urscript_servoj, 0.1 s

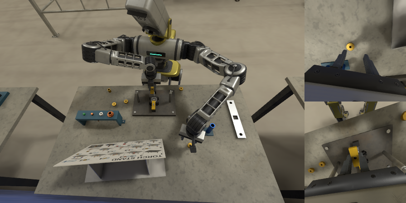R joints 118 13 -100 123 -69 73 -84, 259 4 99, 0 -1 -100, -16 99 -1, 21. L joints 109 41 -118 79 -73 77 24, 529 267 63, 2 -1 -100, -15 -99 0, 51. Torso joints 349. Base. Camera 781 183 800, -51 -19 -84, -24 97 -7
servoj([2.0514, 0.2185, -1.7480, 2.1533, -1.2007, 1.2758, -1.4716]) # right
rq_move(206) # right
servoj([1.9098, 0.7189, -2.0578, 1.3791, -1.2731, 1.3509, 0.4135]) # left
rq_move(136) # left
set_torso([0.349])
set_base([0.000, 0.000, 0.0000])

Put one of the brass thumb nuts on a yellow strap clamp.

servoj([2.0384, 0.1911, -1.7457, 2.1315, -1.2111, 1.2683, -1.4832]) # right
rq_move(229) # right
servoj([1.8743, 0.6995, -2.0729, 1.2973, -1.2602, 1.3459, 0.5937]) # left
set_base([0.000, 0.000, 0.0003])
